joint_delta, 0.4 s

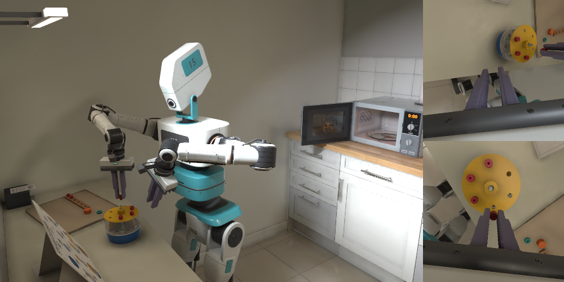R joints 113 26 -103 109 -71 82 35, 388 -72 166, 0 -1 -100, 71 -71 1, 15. L joints 122 67 -109 116 -54 72 45, 390 182 222, 0 -50 -86, 1 -86 50, 20. Torso joints 388. Base. Camera 1006 1203 778, -64 -72 -27, -74 67 -3

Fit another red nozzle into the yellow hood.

R493500497502493492502485 L500500500500500500500500 B500500500
